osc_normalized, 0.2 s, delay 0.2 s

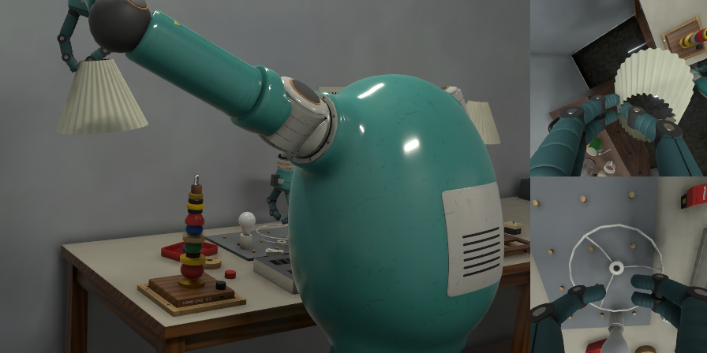R 532 -290 74, 1 1 -100, -98 17 -1, 28, tips 0 -23 130, 12 22 131, -12 22 131. L 391 423 502, 13 17 -98, -61 -76 -22, 0, tips 0 8 145, 12 -6 147, -12 -6 146. Base. Camera -885 1181 601, 70 -69 -19, -69 -72 7

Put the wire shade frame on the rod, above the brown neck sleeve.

[0.001, -0.001, -0.007, 0.000, 0.000, 0.000, 0.55, 0.000, 0.000, 0.000, 0.000, 0.000, 0.000, 0.000, 0.000, 0.000, 0.000, 0.000, 0.000, 0.000, 0.000, 0.000, 1.00, 0.000, 0.000, 0.000, 0.000, 0.000, 0.000, 0.000, 0.000, 0.000, 0.000, 0.000, 0.000]
